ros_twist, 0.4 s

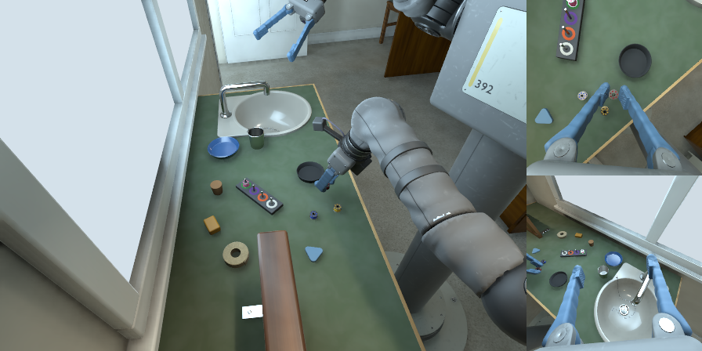R 326 -521 1104, 84 15 -53, 30 -93 21, 124. L 363 -169 879, 13 -36 -92, -94 -34 0, 19. Camera 693 250 1434, -25 -66 -71, -91 42 -7

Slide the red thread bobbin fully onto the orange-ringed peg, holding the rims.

right_twist: {linear: {x: 0.000, y: 0.000, z: 0.000}, angular: {x: 0.00, y: 0.00, z: 0.00}}
right_gripper: {position: 0.124}
left_twist: {linear: {x: 0.209, y: -0.096, z: 0.034}, angular: {x: 0.00, y: -0.01, z: 0.39}}
left_gripper: {position: 0.016}
